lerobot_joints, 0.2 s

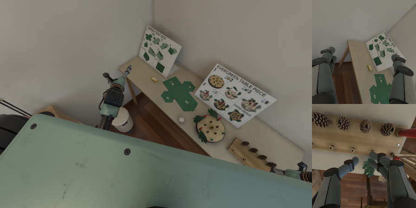R joints -38 67 70 84 -47 88, 215 -658 112, 1 0 -100, -39 -92 -1, 23, tips 0 -21 145, 12 20 147, -12 20 147. L joints -17 5 126 -26 -47 153, 514 329 351, 86 34 -38, 49 -73 47, 126, tips 0 75 145, 12 -74 147, -12 -74 147. Torso joints 932. Base. Camera 113 13 873, 45 11 -89, 24 -97 0
{"right_j1.pos": -37.7, "right_j2.pos": 67.2, "right_j3.pos": 70.3, "right_j4.pos": 83.9, "right_j5.pos": -46.9, "right_j6.pos": 87.5, "right_grip.pos": 19, "right_thumb_x.pos": 0.0, "right_thumb_y.pos": -20.7, "right_thumb_z.pos": 145.3, "right_index_x.pos": 11.5, "right_index_y.pos": 20.0, "right_index_z.pos": 146.7, "right_middle_x.pos": -11.5, "right_middle_y.pos": 19.8, "right_middle_z.pos": 146.6, "left_j1.pos": -17.4, "left_j2.pos": 5.2, "left_j3.pos": 126.1, "left_j4.pos": -26.3, "left_j5.pos": -47.2, "left_j6.pos": 153.0, "left_grip.pos": 100, "left_thumb_x.pos": 0.0, "left_thumb_y.pos": 75.1, "left_thumb_z.pos": 145.4, "left_index_x.pos": 11.5, "left_index_y.pos": -74.1, "left_index_z.pos": 146.5, "left_middle_x.pos": -11.5, "left_middle_y.pos": -74.1, "left_middle_z.pos": 146.5, "t1.pos": 931.6, "forward.pos": 0.0, "left.pos": 0.0, "turn_left.pos": 0.0}

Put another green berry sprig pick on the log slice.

{"right_j1.pos": -35.2, "right_j2.pos": 64.6, "right_j3.pos": 64.2, "right_j4.pos": 85.1, "right_j5.pos": -48.0, "right_j6.pos": 81.1, "right_grip.pos": 19, "right_thumb_x.pos": 0.0, "right_thumb_y.pos": -20.9, "right_thumb_z.pos": 145.2, "right_index_x.pos": 11.5, "right_index_y.pos": 19.6, "right_index_z.pos": 146.6, "right_middle_x.pos": -11.5, "right_middle_y.pos": 20.0, "right_middle_z.pos": 146.5, "left_j1.pos": -17.4, "left_j2.pos": 5.2, "left_j3.pos": 126.0, "left_j4.pos": -26.3, "left_j5.pos": -47.3, "left_j6.pos": 153.1, "left_grip.pos": 100, "left_thumb_x.pos": 0.0, "left_thumb_y.pos": 75.2, "left_thumb_z.pos": 145.4, "left_index_x.pos": 11.5, "left_index_y.pos": -74.1, "left_index_z.pos": 146.5, "left_middle_x.pos": -11.5, "left_middle_y.pos": -74.1, "left_middle_z.pos": 146.5, "t1.pos": 931.6, "forward.pos": -0.1, "left.pos": 0.0, "turn_left.pos": 0.0}
